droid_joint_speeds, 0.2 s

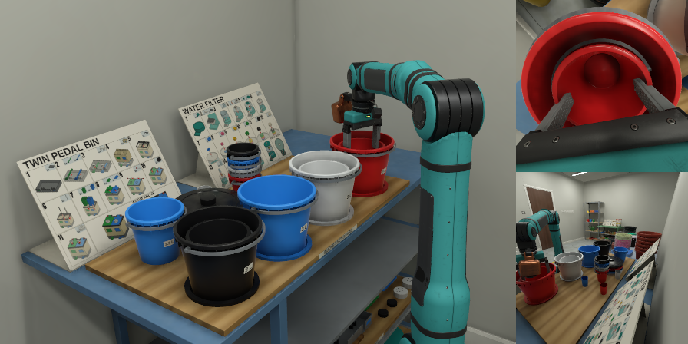R joints 47 0 100 0 81 -24, 469 -428 145, 0 0 -100, 38 92 0, 102. Camera -248 1043 722, 56 -74 -37, -80 -59 -4

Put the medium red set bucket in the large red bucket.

[0.00, 0.00, 0.01, 0.00, -0.01, 0.00, 0.03]
